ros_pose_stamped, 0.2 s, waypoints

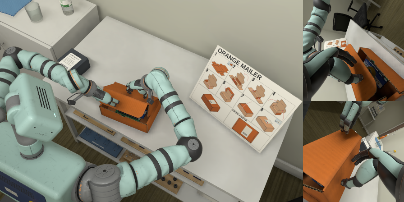R 538 -97 920, 14 1 -99, -5 100 0, 54, tips 13 6 104, 18 72 106, 3 72 105. L 441 -17 936, 43 2 -90, -5 100 0, 33, tips 12 -16 104, 18 -62 105, 4 -62 105. Base. Camera -95 -485 1989, 49 25 -84, 45 -89 0
right_pose: {position: {x: 0.5382, y: -0.0974, z: 0.9196}, orientation: {x: -0.024, y: 0.997, z: 0.003, w: 0.070}}
right_gripper: {position: 0.0540}
right_thumb: {thumb_x: 0.0129, thumb_y: 0.0057, thumb_z: 0.1040}
right_index: {index_x: 0.0178, index_y: 0.0724, index_z: 0.1057}
right_middle: {middle_x: 0.0034, middle_y: 0.0724, middle_z: 0.1051}
left_pose: {position: {x: 0.4414, y: -0.0171, z: 0.9357}, orientation: {x: -0.025, y: 0.975, z: 0.004, w: 0.219}}
left_gripper: {position: 0.0330}
left_thumb: {thumb_x: 0.0123, thumb_y: -0.0164, thumb_z: 0.1040}
left_index: {index_x: 0.0176, index_y: -0.0624, index_z: 0.1048}
left_middle: {middle_x: 0.0038, middle_y: -0.0616, middle_z: 0.1049}
base: {forward: 0.0000, left: 0.0000, turn_left: 0.000}

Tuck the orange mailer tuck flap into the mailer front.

right_pose: {position: {x: 0.5367, y: -0.0991, z: 0.9180}, orientation: {x: -0.025, y: 0.997, z: 0.002, w: 0.070}}
right_gripper: {position: 0.0537}
right_thumb: {thumb_x: 0.0130, thumb_y: 0.0058, thumb_z: 0.1040}
right_index: {index_x: 0.0181, index_y: 0.0713, index_z: 0.1058}
right_middle: {middle_x: 0.0034, middle_y: 0.0727, middle_z: 0.1051}
left_pose: {position: {x: 0.4455, y: -0.0172, z: 0.9166}, orientation: {x: -0.024, y: 0.969, z: 0.008, w: 0.245}}
left_gripper: {position: 0.0334}
left_thumb: {thumb_x: 0.0124, thumb_y: -0.0165, thumb_z: 0.1040}
left_index: {index_x: 0.0180, index_y: -0.0626, index_z: 0.1048}
left_middle: {middle_x: 0.0038, middle_y: -0.0618, middle_z: 0.1050}
